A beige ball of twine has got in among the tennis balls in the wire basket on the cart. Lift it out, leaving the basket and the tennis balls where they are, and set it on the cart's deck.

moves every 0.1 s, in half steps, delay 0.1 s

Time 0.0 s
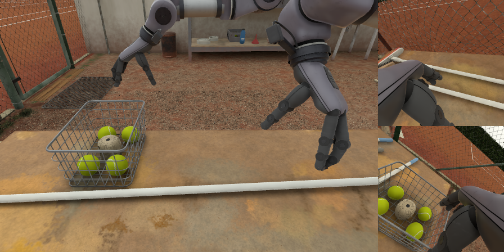C533 R457566419500600500400500504096t515488623i526605624m505606625r484606622l460602603e559508443 L544560327464593490444487582096t515512623i526395624m505394625r484394622l460398603e626517330

hold
R497496500 L482496503498506499500t500497501i500503501m500504500r500504500l501503501
R494490501500500503500 L454488506497518495500t500496501i500505501m500505500r500505500l501503502
R490484502499500504500 L430480510496528492500t500495501m500505500r500505500
R490482502499502504500 L417476513495532491500t500494502i500503501m500502500r500503500l500502501
R490482502501502506500 L416476514493534489500t500484503i499508501m500505500
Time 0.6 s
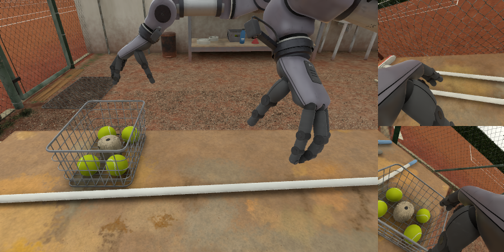C533 R456565419498600500400498504096t515488623i526605624m505606625r484606622l460602603e559508443 L536558328466594493454490588094t515508624i525399626m505398625r484398622l461401605e620519333

R492484504501500506500 L416478514493536489500t499500500i500501500m500501500
R491482505499500504500 L420478512493536489500t500503499
R489478504499502504500 L424478511493536489500t500508498
R487476503499502507500 L426480512495536491500
R489476504499502507500 L424478511495536491500
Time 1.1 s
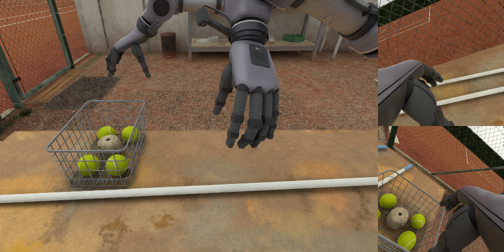C533 R453559420493600500400493506096t515488623i526605624m505606625r484606622l460602603e559508443 L513552332475597497487500599090t515506625i525401626m505400625r484400622l461402605e602523341

R489476504499502507500 L426480512493536489500
R488474506501500506500 L427480513493536489500
R489474504499500507500 L427480513495536491500
R489474504499502507500 L429480512496536489500
R492476504499502507500 L427480510493536489500
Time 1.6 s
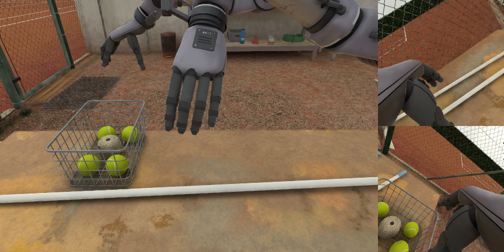C533 R449552422486599500401486507096t515488623i526605624m505606625r484606622l460602603e559508443 L493546335485599499521504598091t515507624i525401626m505400625r484400622l461402605e586522343

R491472505499502507500 L429480512495534491500
R491472505501502506500 L426480515495536491500
R491474505501500506500 L426480512495536491500
R489474504499500507500 L426478512493536489500
R491476505499502507500 L425478513493536489500
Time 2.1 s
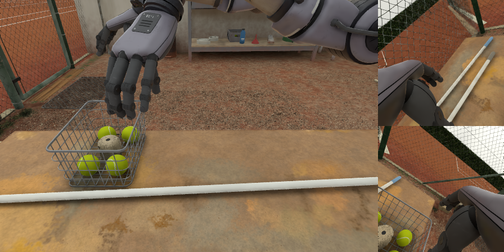C533 R447545423481598500402481508096t515488623i526605624m505606625r484606622l460602603e559508443 L474541338495600497552506585091t515507624i525401626m505400625r484400622l461402605e570517343

R493476505 L423478515495536491500
R495480503499500504500 L420478512495536491500
R495482503499500504500 L420478512495534491500
R495484503499502504500 L416478514495536491500
R495482503501502506500 L418478516495534491500
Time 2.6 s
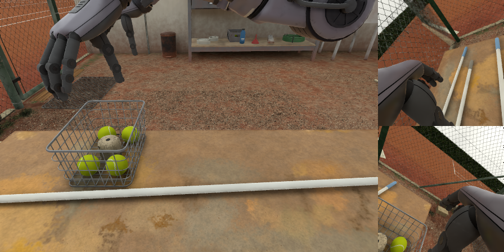C533 R445539424476597499403476509096t515488623i526605624m505606625r484606622l460602603e559508443 L453536342503600491578503563091t515507624i525401626m505400625r484400622l461402605e552508344

R495482503 L427480513496528492500
R497488503500500503500 L451486509497520495500
R499494502 L479494504
hold
hold
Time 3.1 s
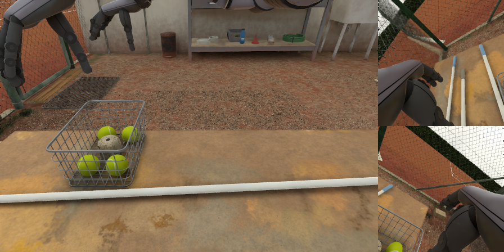C533 R444536425473596500404473510096t515488623i526605624m505606625r484606622l460602603e559508443 L440532344507599487588500548091t515507624i525401626m505400625r484400622l461402605e538497345

hold
B500502496
B498507485
B496515470
B495522456
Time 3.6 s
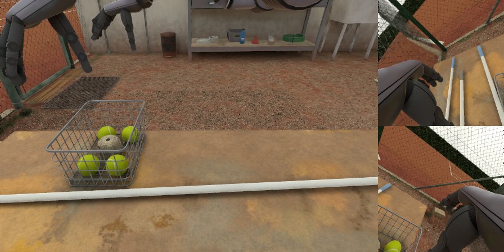C533 R445536428473596501405473513096t515488623i526605624m505606625r484606622l460602603e560508443 L439532347506599487589500545091t515507624i525401626m505400625r484400622l461402605e538498345

B494528445
B493533435
B493535429
B493536426
B493536427
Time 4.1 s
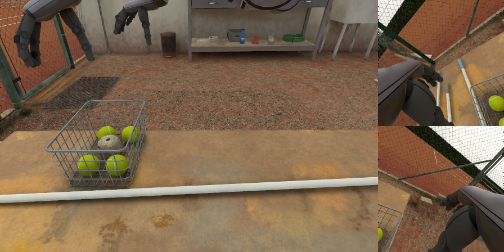C533 R455536445474596506409473531096t515488623i526605624m505606625r484606622l460602603e571508438 L433532368504599486596500527091t515507624i525401626m505400625r484400622l461402605e529498346

B493535430
B494531438
B495526448
B496520460
B497513474
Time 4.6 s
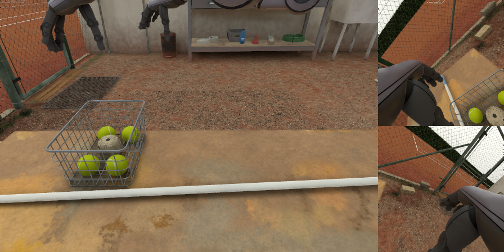C533 R472536466476596512420473554096t515488623i526605624m505606625r484606622l460602603e582508429 L431532396500599485600500501091t515507624i525401626m505400625r484400622l461402605e519498351

B498505488
hold
hold
hold
hold
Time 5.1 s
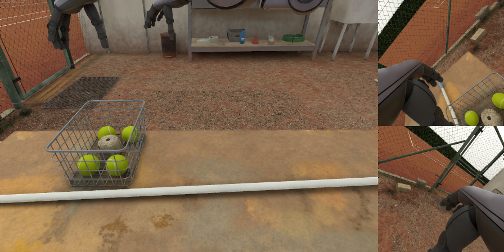C533 R475536468477596513422473556096t515488623i526605624m505606625r484606622l460602603e584508427 L432532400499599486600500498091t515507624i525401626m505400625r484400622l461402605e517498352

hold
hold
hold
R500504500 L500504500
R500514500e500514500 L500514500e500514500
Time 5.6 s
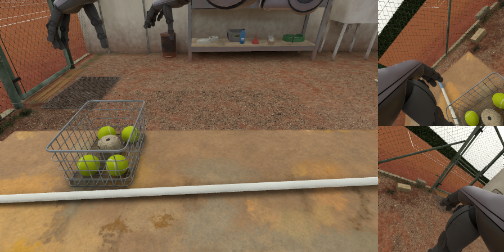C533 R475536468477596513422473556096t515488623i526605624m505606625r484606622l460602603e584508427 L432532400499599486600500498091t515507624i525401626m505400625r484400622l461402605e517498352

R500528500e500528500 L500526500e500528500
R501538498e500540500 L500538500e500540500
R500544500e500542500 L500544500e500542500
R500552500e502544501 L500554500e503546500
R500550500e502542501 L500550500e503544500
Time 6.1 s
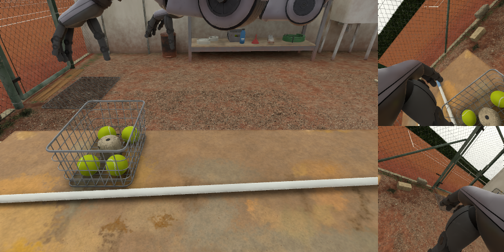C533 R475545468477596513422473556096t515488623i526605624m505606625r484606622l460602603e584516427 L431541400499599486600500498091t515507624i525401626m505400625r484400622l461402605e517505352

R500546500e500544500 L500546500e500544500
R500542500e500544500 L500542500e500544500
R500542500e500544500 L500542500e500544500
R500544500e500542500 L500542500e500544500
R500542500e500542500 L500542500e500542500
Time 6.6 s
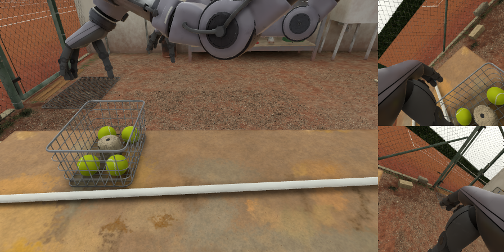C533 R475557468477596513422473556096t515488623i526605624m505606625r484606622l460602603e584527427 L432553400499599486600500498091t515507624i525401626m505400625r484400622l461402605e517517352

R500544500e500544500 L500544500e500544500
R500544500e500544500 L500544500e500544500
R500540500e500542500 L500540500e500542500
R500538500e500542500 L500540500e500542500
R500542500e500542500 L500542500e500542500
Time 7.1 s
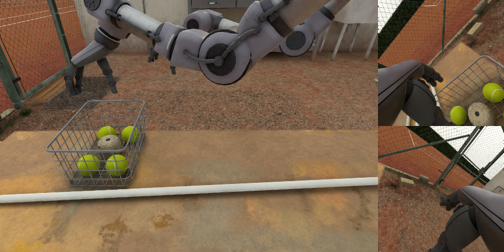C533 R475569468477596513422473556096t515488623i526605624m505606625r484606622l460602603e584539427 L432565400499599486600500498091t515507624i525401626m505400625r484400622l461402605e517528352

R500542500e500542500 L500540500e500540500
R500542500e500542500 L500540500e500542500
R500540500e500542500 L500542500e500542500
R500540500e500542500 L500542500e500542500
R500538500e500542500 L500538500e500542500
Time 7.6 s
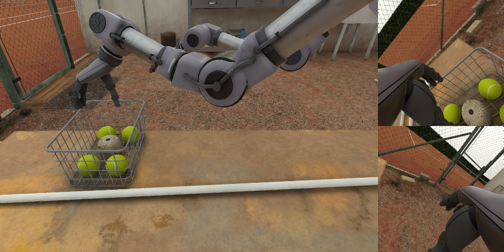C533 R475580468477596513422473556096t515488623i526605624m505606625r484606622l460602603e584550427 L432576400499599486600500498091t515507624i525401626m505400625r484400622l461402605e517540352

R500530500e498542499 L500530500e497540500
R500520500e498530499 L500520500e497528500
hold
hold
hold
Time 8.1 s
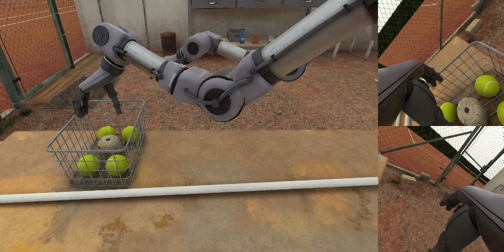C533 R475586468476596513422473556096t515488623i526605624m505606625r484606622l460602603e584558427 L432582400499599486600500498091t515507624i525401626m505400625r484400622l461402605e517548352

hold
hold
L500526500
L500554503500502500500
L502578504500504500500
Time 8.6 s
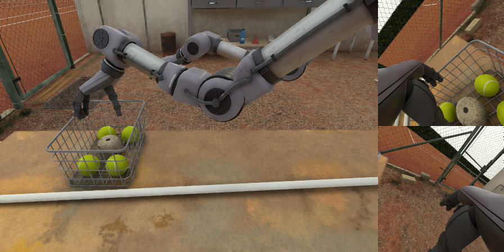C533 R475586468477596513422473556096t515488623i526605624m505606625r484606622l460602603e584558427 L431585400499599486600500498091t515507624i525401626m505400625r484400622l461402605e517548352

L502586504500504500500
L502586501
L500582500502502501500
L500568500
L500556500
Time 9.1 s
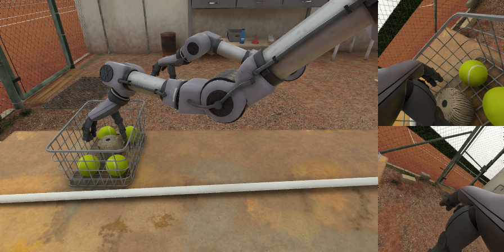C533 R475586468477596513422473556096t515488623i526605624m505606625r484606622l460602603e584558427 L432607401499599486600500495091t515507624i525401626m505400625r484400622l461402605e519549352

L499540502
L500532500
L500518500
hold
hold
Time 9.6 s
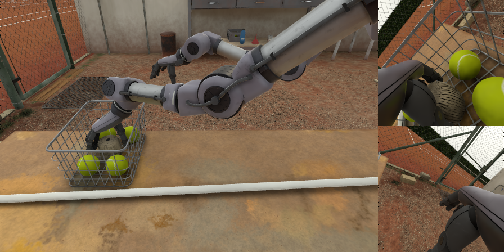C533 R475586468477596513422473556096t515488623i526605624m505606625r484606622l460602603e584558427 L432616401499599486600500495091t515507624i525401626m505400625r484400622l461402605e517547353

hold
Lt500496500i500503500m500504500r500504500l500498499
Lt500493500i499506500m500507500r501507500l500500501
Lt500490500i499509500m500510500r501510500l501503502
Lt500489500i499510500m500511500r501510500l501506503
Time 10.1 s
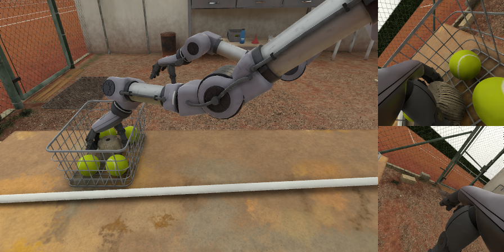C533 R475586468477596513422473556096t515488623i526605624m505606625r484606622l460602603e584558427 L432616401499599486600500495081t515501624i525405626m505405625r485405622l461401605e517547353

Lt500489500i499510500m500511500r501511500l502507503
Lt500489500i499510500m500511500r501511500l502508503
Lt500501500i499505500m500499500r501511500l502509502
Lt500495500i500499500m500500499r500501500l502508501
Lt500490500i500499499m500500499r500497500
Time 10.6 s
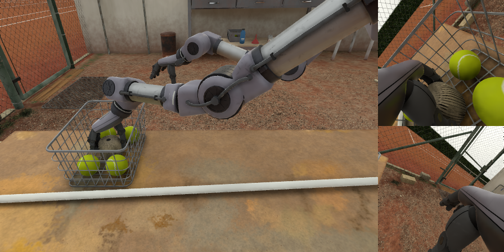C533 R475586468477596513422473556096t515488623i526605624m505606625r484606622l460602603e584558427 L432616401499599486600500495068t515497624i524415626m505413626r486420622l464414610e517547353

Li500499500m500502500
L500488500i500502500m500504500r500501500l500501500
L500466500t501493500i500504500m500505500r500502500
L500440500
L499418502
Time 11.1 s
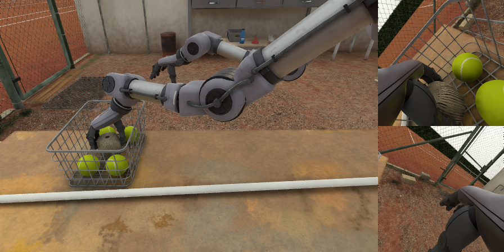C533 R475586468477596513422473556096t515488623i526605624m505606625r484606622l460602603e584558427 L432611401499599486600500495067t515494624i524413625m505411625r486417622l465418610e518548352

L497406500
L498398499
L501394498
L507398498
L521412494
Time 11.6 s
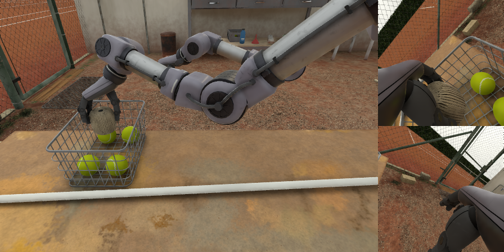C533 R475586468477596513422473556096t515488623i526605624m505606625r484606622l460602603e584558427 L432585401499599486600501495067t516494624i524413625m505411625r486418622l465418610e518549351

L537434486
L540460486t499493500
hold
L504498498
hold
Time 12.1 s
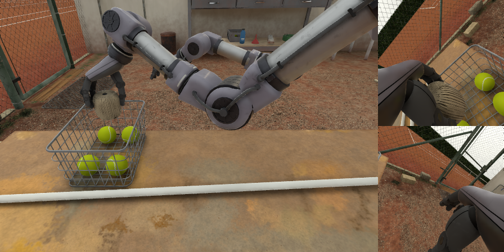C533 R475586468477596513422473556096t515488623i526605624m505606625r484606622l460602603e584558427 L439573398499599486600501495067t515494624i524414625m505411625r486418622l465418610e521551350

hold
hold
hold
L500502500
hold
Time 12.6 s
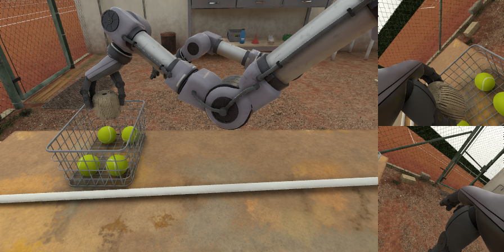C533 R475586468477596513422473556096t515488623i526605624m505606625r484606622l460602603e584558427 L439573398499599486600500495067t515494624i524414625m505411625r486418622l465418610e521551350

hold
hold
L530498488
L563496477
L589498470
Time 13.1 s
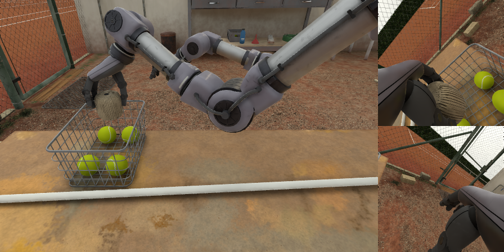C533 R475586468476596513422473556096t515488623i526605624m505606625r484606622l460602603e584558427 L443573397499599486600501495067t515494624i524414625m505411625r486418622l465418610e522553349

L599498467
L603498465
L599502467
L592522469
L582548472
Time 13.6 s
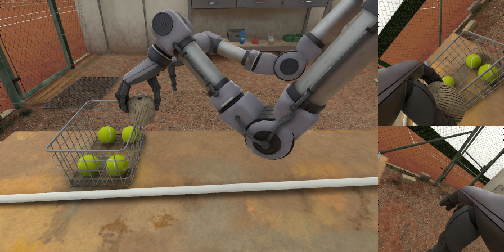C533 R475586468477596513422473556096t515488623i526605624m505606625r484606622l460602603e584558427 L466573389498599486600501495067t515494624i524414625m505411625r486418622l465418610e541565342

L562574478
L541590484
L525602492
L513602497
L504598498
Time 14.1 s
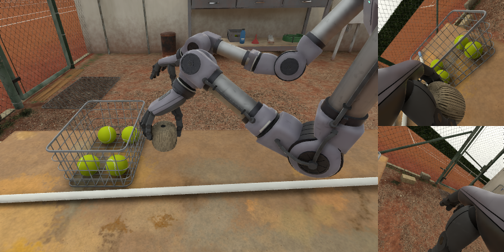C533 R475586468477596513422473556096t515488623i526605624m505606625r484606622l460602603e584558427 L481595384499599486600500495067t515494624i524414625m505411625r486418622l465418610e562572335

L501588498
L500570500
L499552502
L499536502
L500526500
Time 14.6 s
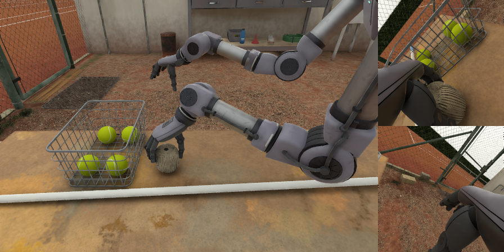C533 R475586468477596513422473556096t515488623i526605624m505606625r484606622l460602603e584558427 L481615384499599486600500495067t515494624i524414625m505411625r486418622l465418610e566572332

L500514500
hold
hold
L501502498t501494500i500502500m500503500
Lt500498500i500501500m500501500
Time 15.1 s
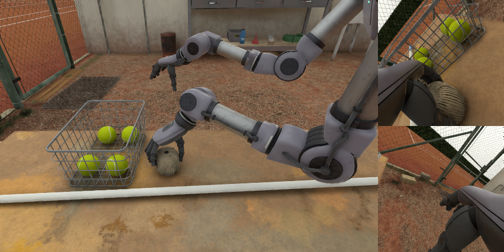C533 R475586468477596513422473556096t515488623i526605624m505606625r484606622l460602603e584558427 L481617384499599486600501495067t515494624i524414625m505412625r486418622l465418610e567572332

Lt500501500i500499500m500499500r500499500
Ll500499500
L501500498t500501500i500499500m500499500r500498500l500498500
Lt500501500i500499500m500499500r500498500
L498496499t500503500i500496500m500497500r500496500l499497500
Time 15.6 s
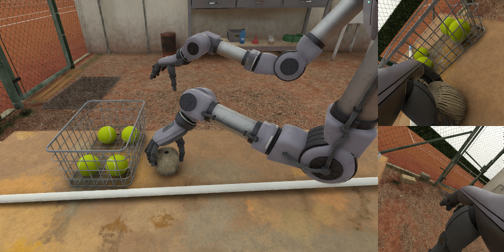C533 R475586468477596513422473556096t515488623i526605624m505606625r484606622l460602603e584558427 L481617384499599486600500495070t515496624i524412625m505410625r486416622l464416610e567572332

L500490500t500506500i501492500m500493500r499492500l499493499
L500474500505500504500t500509500i501490500m500491500r499486500l498489497
L501460498508500509500t500510500i501493501m500489500r499485500l497488496
L504452495513502519500t500508500i501494501m500491500r499488500l498491496
L505450497520504526500i500495500m500495500l499494497
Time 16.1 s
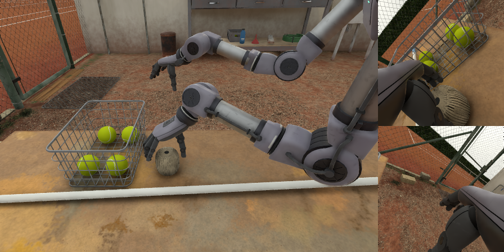C533 R475586468477596513422473556096t515488623i526605624m505606625r484606622l460602603e584558427 L481611384494599490600505495092t514507624i525401626m505399625r484400622l462404606e568573330

L507454495523506529500
L507456495524506530500
L508460494524504530500
L511462493524504530500
L512464492523504529500
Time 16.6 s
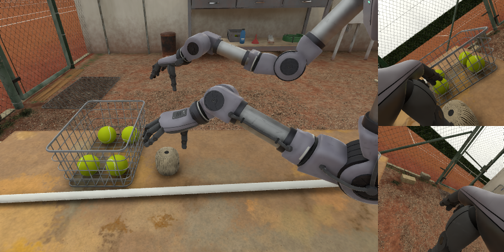C533 R475586468477596513422473556096t515488623i526605624m505606625r484606622l460602603e584558427 L482599383468594511594533495096t514510624i526397625m505396625r484396622l461401605e579572319

L514464489523504529500
L516464487523504532500
L519466487522504530500
L521468486523504529500
L523468485523504529500
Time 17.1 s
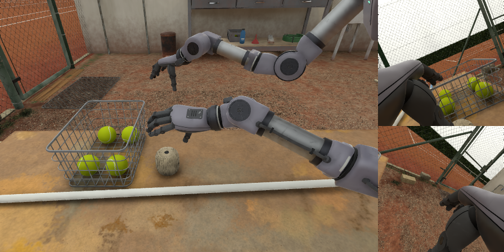C533 R475586468477596513422473556096t515488623i526605624m505606625r484606622l460602603e584558427 L486588381445577531581558501096t514510624i526397625m505396625r484396622l461401605e590569308

L522466482523504529500
L524468483521504528500
L516480490512504517500
L507494498505500507500
hold
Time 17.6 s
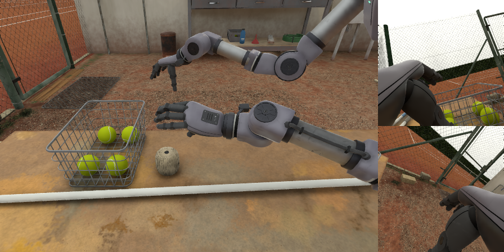C533 R475586468477596513422473556096t515488623i526605624m505606625r484606622l460602603e584558427 L491580377432558545568573508096t514510624i526397625m505396625r484396622l461401605e602565304

hold
hold
hold
hold
hold
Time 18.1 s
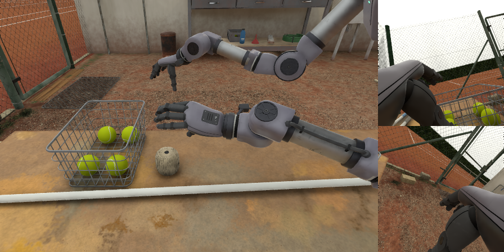C533 R475586468477596513422473556096t515488623i526605624m505606625r484606622l460602603e584558427 L490580378431557544567573509096t514510624i526397625m505396625r484396622l461401605e603565305

hold
hold
hold
hold
hold
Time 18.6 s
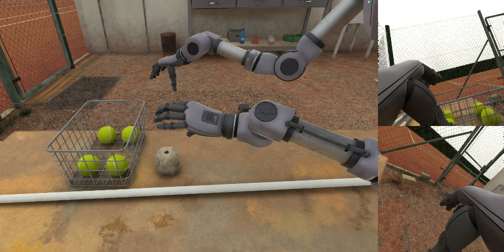C533 R475586468477596513422473556096t515488623i526605624m505606625r484606622l460602603e584558427 L490580378431557544567573509096t514510624i526397625m505396625r484396622l461401605e603565305

hold
hold
hold
hold
hold
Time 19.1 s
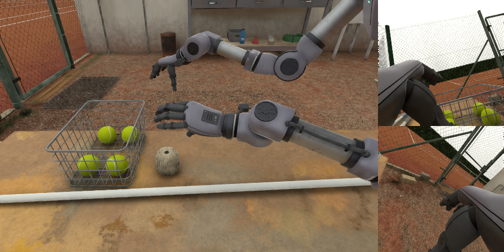C533 R475586468477596513422473556096t515488623i526605624m505606625r484606622l460602603e584558427 L490580378431557544567573509096t514510624i526397625m505396625r484396622l461401605e603565305

done
